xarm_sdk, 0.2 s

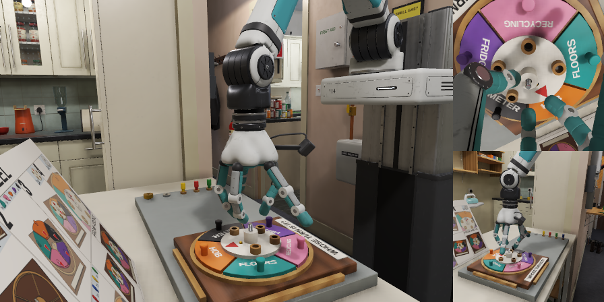R 576 194 120, 0 0 -100, 100 1 0, 38, tips 0 -27 147, 113 -37 129, 16 22 146, -16 22 147, -111 -36 131. Base. Camera 827 670 319, -39 -90 -16, -92 40 -3
arm.set_servo_cartesian([575.6, 194.3, 119.8, 179.9, 0.0, 90.3])
arm.set_gripper_position(204)
arm.move_thumb(0.0, -27.3, 146.9)
arm.move_index(112.6, -36.9, 129.3)
arm.move_middle(15.9, 21.8, 146.2)
arm.move_ring(-15.6, 21.5, 146.9)
arm.move_little(-110.8, -36.1, 131.1)
base.move(0.0, 0.0, 0.0)

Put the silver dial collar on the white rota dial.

arm.set_servo_cartesian([574.9, 193.9, 119.7, 179.9, 0.0, 90.3])
arm.set_gripper_position(224)
arm.move_thumb(0.0, -30.3, 147.9)
arm.move_index(113.6, -36.9, 128.3)
arm.move_middle(17.9, 24.8, 148.2)
arm.move_ring(-17.6, 24.5, 147.9)
arm.move_little(-113.2, -37.0, 128.6)
base.move(0.0, -0.1, 0.0)
